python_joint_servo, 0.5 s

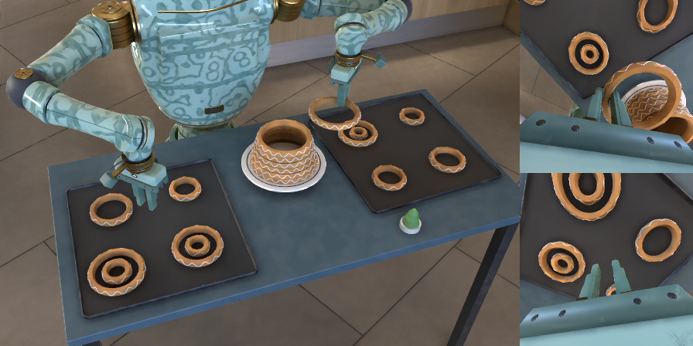R joints 101 51 -92 100 -124 104 63, 530 -265 107, -1 1 -100, -73 -69 0, 22. L joints 73 76 -51 138 138 -128 -30, 365 311 159, 0 0 -100, 71 -71 0, 16. Torso joints 225. Base. Camera 1516 -326 1084, -69 24 -68, 32 95 0
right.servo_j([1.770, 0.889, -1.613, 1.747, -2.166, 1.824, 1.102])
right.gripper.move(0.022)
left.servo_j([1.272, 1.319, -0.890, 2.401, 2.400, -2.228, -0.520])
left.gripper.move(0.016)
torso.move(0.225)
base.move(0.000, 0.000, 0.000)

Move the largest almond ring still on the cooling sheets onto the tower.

right.servo_j([1.694, 0.941, -1.620, 1.417, -2.128, 1.706, 0.875])
left.servo_j([1.536, 0.891, -1.168, 2.359, 2.437, -2.305, -0.073])
left.gripper.move(0.010)
